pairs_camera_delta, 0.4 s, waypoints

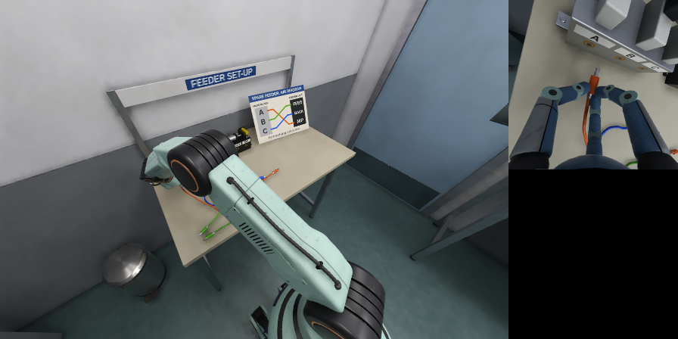R -364 59 816, -10 22 97, 91 -38 18, 7, tips 0 -14 146, 4 8 144, -7 8 144. Base. Camera 682, 0 -70 -71

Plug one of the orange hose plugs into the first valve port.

position x=-26 y=+7 z=+12 rotation rx=+1.0 ry=-3.2 rz=-1.8 grip=+16 thumb thumb_x=+0 thumb_y=+24 thumb_z=-14 index index_x=-23 index_y=-19 index_z=-22 middle middle_x=+23 middle_y=-18 middle_z=-20 | base forward=+0 left=+0 turn_left=+0.0
